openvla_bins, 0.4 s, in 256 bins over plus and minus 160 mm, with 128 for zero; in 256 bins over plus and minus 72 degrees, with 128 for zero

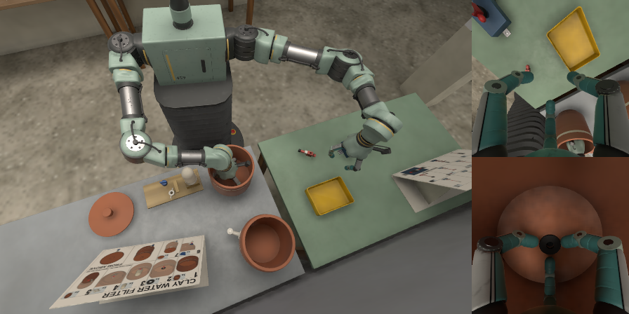R -23 86 1014, 15 36 92, -36 89 -29, 39, tips 0 -29 133, 23 13 133, -24 13 133. L 412 4 842, -2 39 92, 25 89 -38, 62, tips 0 39 147, 34 -20 147, -34 -19 146. Base. Camera 1008, 3 -39 -92

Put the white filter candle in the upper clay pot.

128 124 119 128 128 128 82 128 127 129 130 129 130 126 129 130 128 128 128 128 128 128 111 128 128 128 128 128 128 128 128 128 128 128 128
